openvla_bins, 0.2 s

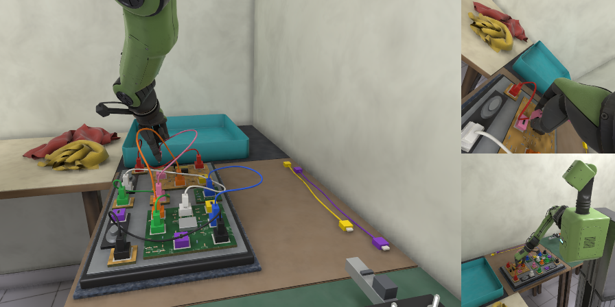R -191 0 807, 19 90 38, -13 -36 92, 7, tips 14 31 125, 16 61 126, 7 45 63, -10 43 56. Base. Camera 359, -1 -95 -32

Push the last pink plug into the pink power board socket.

128 129 127 127 128 124 0 128 128 128 128 128 128 128 128 128 128 128 128 128 128 128
